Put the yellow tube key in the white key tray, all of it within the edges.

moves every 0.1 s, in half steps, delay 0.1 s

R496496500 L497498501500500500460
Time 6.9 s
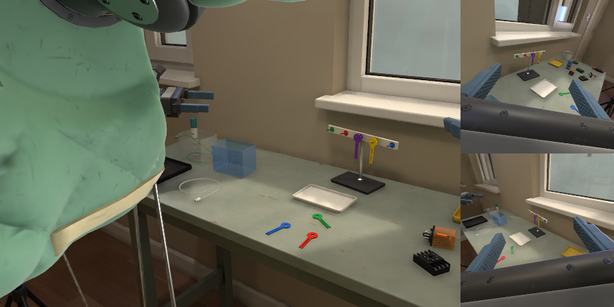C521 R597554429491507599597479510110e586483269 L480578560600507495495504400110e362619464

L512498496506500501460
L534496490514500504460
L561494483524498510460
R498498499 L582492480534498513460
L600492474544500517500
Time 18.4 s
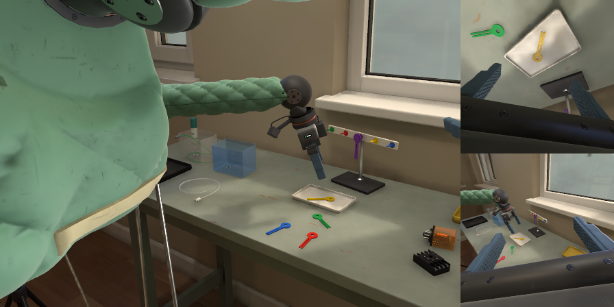C521 R597554429491507599597479510110e586482269 L550618535532595498508500600110e408569544

L477468503
L490486501
hold
L498498499
hold
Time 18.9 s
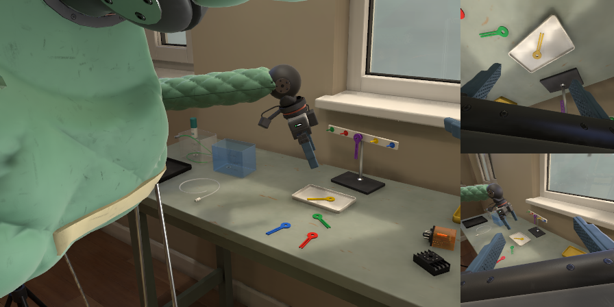C521 R597554429491507599597480510110e586483269 L547613535534594497508500600110e401568546

hold
hold
hold
hold
hold
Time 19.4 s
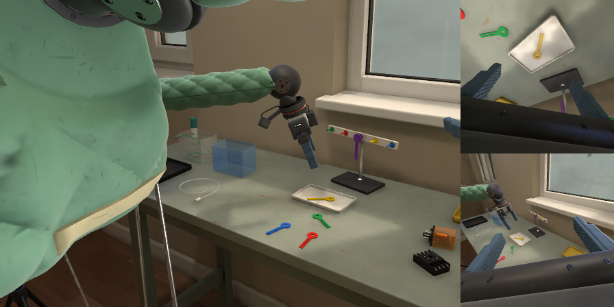C521 R597554429491507599597480510110e586482269 L546613535534594497508500600110e401568546

hold
hold
hold
hold
hold
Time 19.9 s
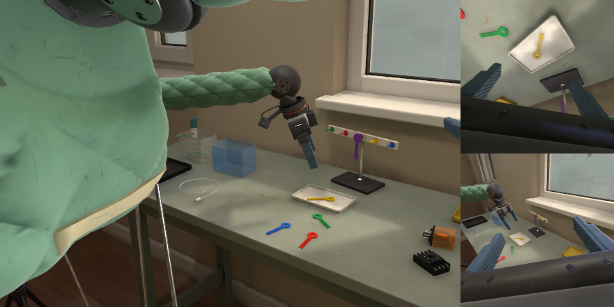C521 R597554429491507599597480510110e586483269 L546613535534594497508500600110e401568546

done
